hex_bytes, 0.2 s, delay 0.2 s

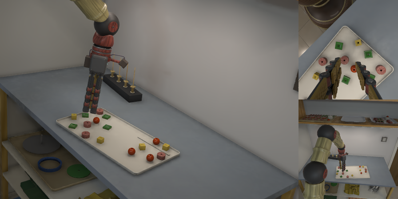R -125 617 1321, -10 99 -13, 0 13 99, 36. Base. Camera 691, 5 40 92, 99 -12 0

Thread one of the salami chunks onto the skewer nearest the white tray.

8077D58067C582280CBA2800800800
